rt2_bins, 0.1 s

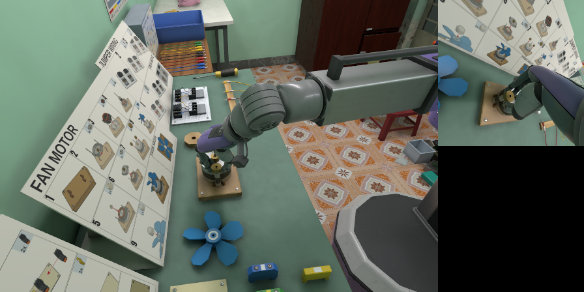R 813 77 86, -8 -14 -99, 89 -47 -1, 17, tips 13 31 121, 24 63 123, 6 63 122, -8 30 74, -17 31 65. Base. Camera 816 528 538, -2 -76 -65, -99 9 -7

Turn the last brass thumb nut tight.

0 128 128 128 126 127 92 248 128 125 130 128 128 128 128 128 128 128 128 128 128 128 128 128 128 128
